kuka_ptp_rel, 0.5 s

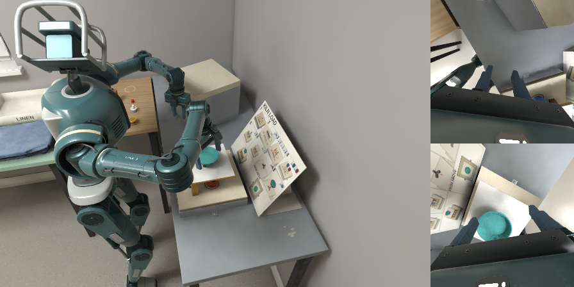R joints 105 38 -100 111 -88 90 -58, 439 -154 237, 12 -13 -98, -76 -65 -1, 110. L joints 69 53 -68 124 82 -101 -58, 371 201 181, 1 1 -100, 81 -58 0, 41. Torso joints 476. Base. Camera 289 -915 1038, 16 71 -69, 98 -22 0

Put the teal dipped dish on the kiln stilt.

R: PTP_REL {A1 1.04, A2 19.89, A3 -0.76, A4 -0.75, A5 1.22, A6 0.35, A7 -20.46}
L: PTP_REL {A1 -0.17, A2 0.00, A3 -0.12, A4 -0.03, A5 -0.22, A6 0.16, A7 -0.04}
SET_torso({t1 1.5})
